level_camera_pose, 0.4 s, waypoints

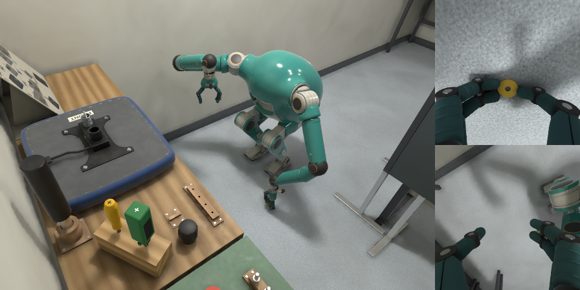R -12 934 1364, 0 100 1, 97 -1 23, 75, tips 0 -47 145, 12 46 147, -12 46 146. L 380 1524 1102, 0 100 0, 19 0 -98, 24, tips 0 22 129, 12 -19 130, -12 -19 130. Base. Camera 1523, 3 68 73, 100 -4 0
R497733591500600501597499523075t500500500i500500500m500500500 L595881526500600500519500402024t500500500i500500500m500500500 B500500500

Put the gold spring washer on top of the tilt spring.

Rt500499500m500501500 L595878526500600500519500402009t500496499i500503499m500503499
